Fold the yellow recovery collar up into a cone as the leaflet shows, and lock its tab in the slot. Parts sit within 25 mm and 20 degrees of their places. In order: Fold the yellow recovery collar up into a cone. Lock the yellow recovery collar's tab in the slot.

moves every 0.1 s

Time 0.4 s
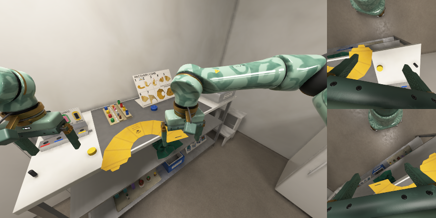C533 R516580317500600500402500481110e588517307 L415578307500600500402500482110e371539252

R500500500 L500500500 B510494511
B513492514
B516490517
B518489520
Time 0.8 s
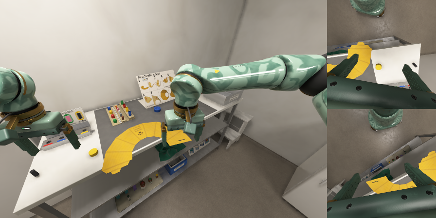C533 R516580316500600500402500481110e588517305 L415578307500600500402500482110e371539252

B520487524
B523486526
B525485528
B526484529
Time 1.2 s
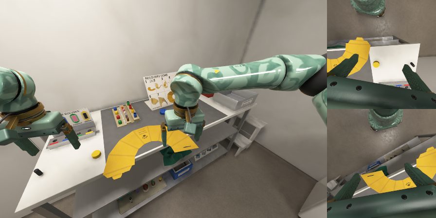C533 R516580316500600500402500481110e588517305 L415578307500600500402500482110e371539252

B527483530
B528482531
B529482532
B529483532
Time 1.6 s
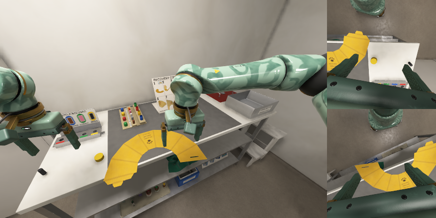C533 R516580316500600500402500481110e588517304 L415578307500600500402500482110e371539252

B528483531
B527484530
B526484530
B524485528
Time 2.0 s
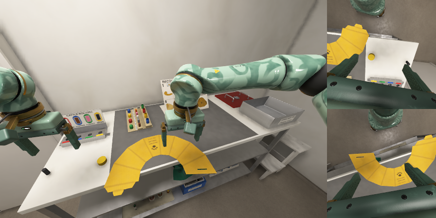C533 R516580316500600500402500481110e588517305 L415578307500600500402500482110e371539252

B523486526
B521487523
B518488520
B515490517
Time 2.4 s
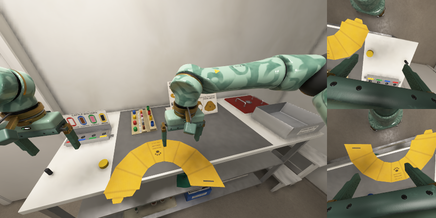C533 R516580316500600500402500481110e588517305 L415578307500600499402500482110e371539251

B513492514
L500499499 B510494511
B506496507
hold
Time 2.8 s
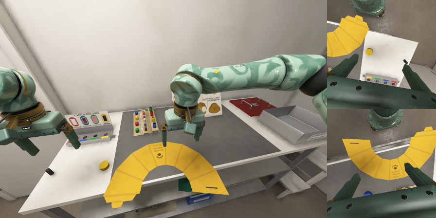C533 R516580316500600500402500481110e588517306 L415578307500600499402500482110e371539251

hold
hold
hold
hold
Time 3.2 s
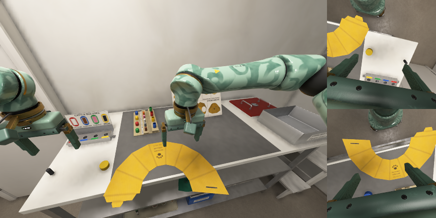C533 R516580316500600500402500481110e588517307 L415578307500600500402500482110e371539252

hold
hold
R507502495493508503500 L502504511507503496500
R515504492484517506492 L504508523515508492494
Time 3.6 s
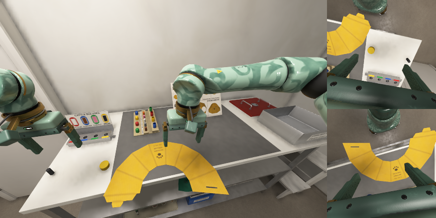C533 R518581315497600493401496489107e590518307 L415579310504600506401505485109e371541252

R522507489477523508500 L505511531523513492500
R526509487474527509493 L505510534529518494493
R528510486472529508500 L504509533533522497500
R528511486471528507492 L502506530535524502494
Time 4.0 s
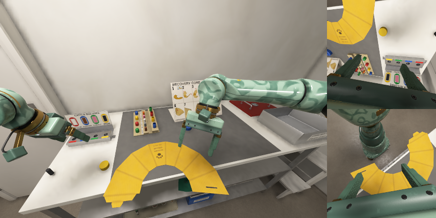C533 R529584310475588461406488532087e606531301 L417584324518589543402512517091e368553245

R527511487471527505500 L501504526535525507500
R527512488471527504492 L501502523534525510494
R527513490472526503500 L500501519533524513500
R527513491473524502492 L500500515533523515494
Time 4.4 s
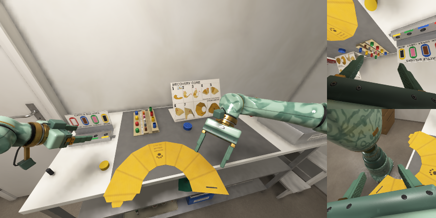C533 R540590305450565442427504568071e620542290 L418585333528564572416481550079e366561234

R526513491473524501500 L499499512533522517500
R525514492474523501493 L499498510532521519493
R525515493475521500500 L499497507532520521500
R523514494476519499492 L499497505530518521494
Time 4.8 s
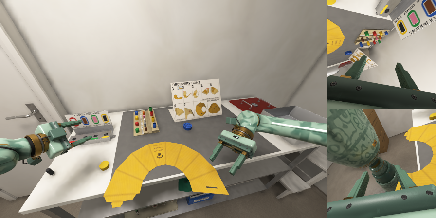C533 R551596302430541442452534581056e627548278 L418584337539536585445436553066e365563226

R516510496483514499500 L498497502522512516500
R509507498490508499500 L499497501514507510500
R506504498493505499500 L500498500510506507500
R506504498494505499500 L500499500509505506500
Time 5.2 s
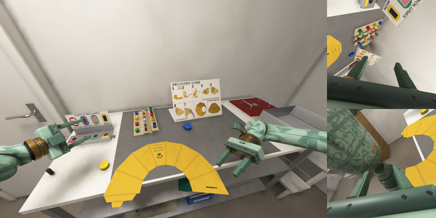C533 R556599301423533445463548580056e630550274 L418583338545524586462418543066e365562224

R507504499494505500500 L501498500508505506500e497484504
R507504499494505500500e501502498 L499498501508504507500e496476507
R507505498492506499492e502499497 L496497501511504508494
R512509497487510499500 L497497498518509514500e498480507
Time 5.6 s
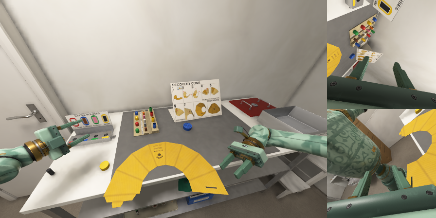C533 R559602301418528449471557577048e630551272 L417583338549515586474409531060e364555227

R517514497482514498489 L499497495525514521494
R519517497479515498500 L500496494529515524500
R519517497479515498496 L500496493530515524496
R517517497480515498500 L499495491531515524500
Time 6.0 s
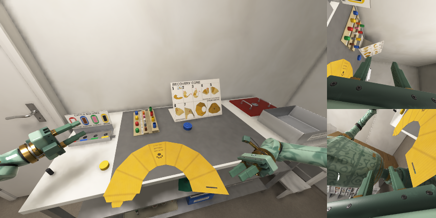C533 R567608300409516462488579561036e632552268 L416581336565499576511401490050e364552229

R516517497481514498500 L498495490532515523500
R516518498482514499500 L498495488532515523500
R515519499482514499500 L497494487532515522500e502500510
R513519499482513500500e498504503 L496493485532516521500
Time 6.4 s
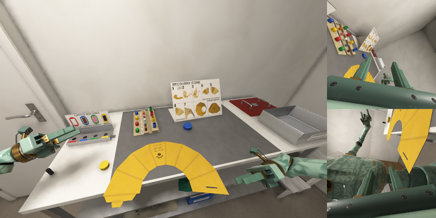C533 R573616299403509478500593537036e633554266 L415578330582491557533426442050e365553232

R512519499482513500500 L497493483533516520500
R511520500482513501500 L496493480534517519500
R509522499482514502500 L494492477533518517500
R506526500484514502500 L491488471530517515500
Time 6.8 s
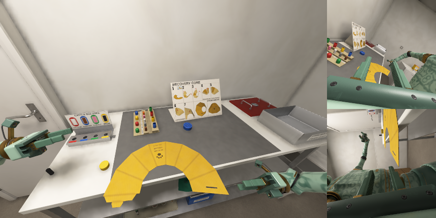C533 R578626299400503497502599511036e631558268 L412576321595493530527472408050e366554237

R504529500486512502500e493523505 L489486466525515513500
R501527501491509502500 L488486467515509509500
R498521500496506501500 L489488473506503506500
R497511500 L494492484
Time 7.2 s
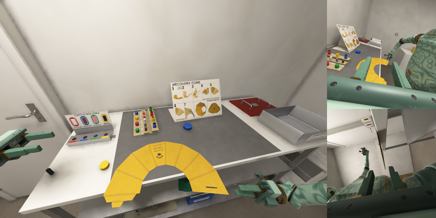C533 R578636300400500508500600499036e628567271 L407571309598501519519493402050e364551231

R498504500
hold
hold
R489500502500499500500
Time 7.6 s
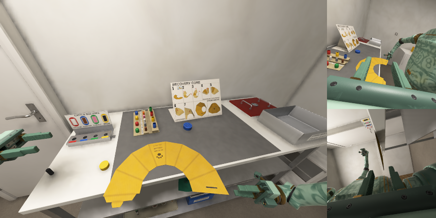C533 R577637300400501508501600499036e627568271 L407570309598501519519493402050e364551229

R477500504500498500500
R471500505500498500500
R471500504500498500500
R472500503499498500500
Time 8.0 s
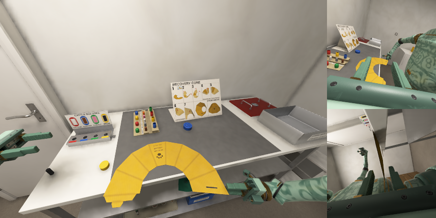C533 R565637302400500505500600499036e626568274 L407570309598500519519493402050e364551229

R474500501499498500464
R484500500
hold
R500500500
R500499500501500500500
